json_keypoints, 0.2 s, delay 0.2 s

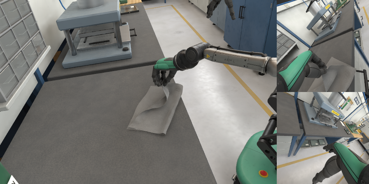R 428 48 380, 0 0 -100, 100 0 0, 96, tips 15 -12 123, 21 106 124, 4 106 125, -13 107 122, -28 104 102. L 457 482 253, 28 5 -96, -96 10 -27, 0, tips 13 -39 125, 20 -52 126, 4 -50 126, -13 -47 121, -28 -49 109. Camera 14 1053 706, 60 -57 -56, -75 -65 -14
{"right": {"points": [427.8, 48.1, 499.6, 369.8, 48.1, 379.6, 485.8, 48.1, 379.7], "thumb": [14.9, -12.0, 123.1], "index": [21.1, 105.6, 124.2], "middle": [3.9, 106.3, 125.3], "ring": [-12.6, 106.7, 121.6], "little": [-28.2, 104.3, 102.2]}, "left": {"points": [423.4, 476.1, 368.0, 447.2, 483.3, 250.1, 466.3, 481.2, 255.6], "thumb": [13.0, -39.0, 125.4], "index": [19.7, -51.6, 125.9], "middle": [4.1, -49.9, 126.4], "ring": [-12.9, -46.6, 121.4], "little": [-27.9, -49.1, 108.7]}}

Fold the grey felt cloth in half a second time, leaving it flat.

{"right": {"points": [427.9, 47.8, 499.5, 369.9, 47.9, 379.5, 485.9, 47.9, 379.4]}, "left": {"points": [484.4, 476.0, 373.3, 484.6, 476.9, 252.9, 503.7, 471.1, 254.6], "thumb": [16.6, -60.8, 117.2], "index": [19.4, -37.2, 120.9], "middle": [4.9, -43.0, 123.3], "ring": [-12.8, -47.5, 121.9], "little": [-27.8, -49.1, 108.8]}}
